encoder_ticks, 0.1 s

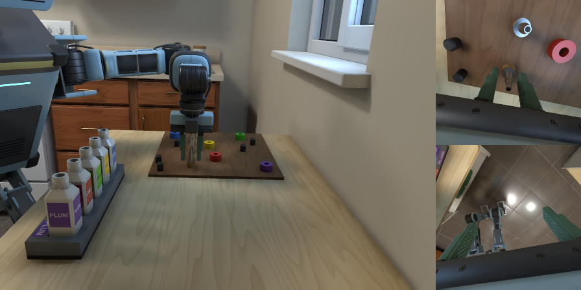R joints 153 62 -78 124 -56 112 -110, 358 -279 1041, 0 0 -100, 0 -100 0, 110. L joints 135 65 -102 110 93 -86 -5, 487 346 823, -1 0 -100, 76 65 0, 32. Torso joints 293. Base. Camera 1062 -317 1153, -56 76 -32, 80 60 4
3787,2756,1162,3458,1410,3320,795,110,3580,2785,884,3300,3111,1069,1991,32,293,0,0,2048

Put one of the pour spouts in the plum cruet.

3787,2756,1162,3458,1410,3320,795,110,3581,2785,885,3300,3112,1067,1991,0,293,0,0,2048
